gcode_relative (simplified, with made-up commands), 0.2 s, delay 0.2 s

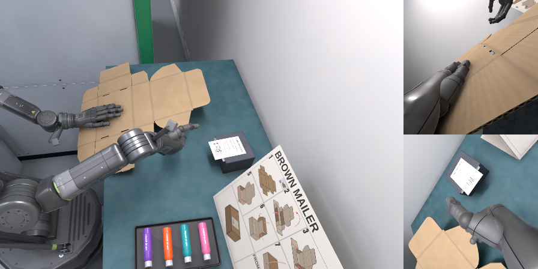R 644 -77 1005, 26 93 -27, 60 -38 -70, 0, tips 90 66 80, 21 66 125, 4 47 121, -13 59 122, -26 59 109. L 406 116 806, 74 -1 -67, -67 1 -74, 29, tips 53 -104 74, 27 -143 97, 4 -153 102, -17 -145 97, -39 -121 87. Base. Camera 550 -612 1671, 20 58 -79, 97 -21 9

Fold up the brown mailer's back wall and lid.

T1 G91 G1 X3.3 Y0.1 Z-2.2 A0.2 B-0.4 C0.1 S0.2
T2 G91 G1 X1.6 Y-0.2 Z-0.2 A-0.1 B-2.2 C-0.1 S29.5
T2 M100 (thumb) 2.5 1.4 0.1
T2 M100 (little) -0.2 0.2 -1.3
